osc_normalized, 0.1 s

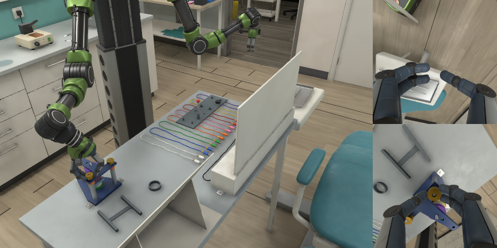R 613 -472 138, 1 -1 -100, -36 -93 0, 21, tips 0 -23 144, 12 16 146, -12 16 146. L 163 708 181, 0 0 -100, -60 80 0, 17, tips 0 18 130, 12 -17 131, -12 -16 130. Base. Camera 1532 -634 909, -71 44 -55, 55 84 -3

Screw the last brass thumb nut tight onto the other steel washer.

[0.002, 0.002, 0.003, -0.012, 0.003, -0.316, 0.98, 0.000, 0.033, -0.028, 0.000, -0.029, -0.018, 0.000, -0.027, -0.016, 0.000, 0.000, 0.000, 0.000, 0.000, 0.000, 0.73, 0.000, 0.000, 0.000, 0.000, 0.000, 0.000, 0.000, 0.000, 0.000, 0.000, 0.000, 0.000]
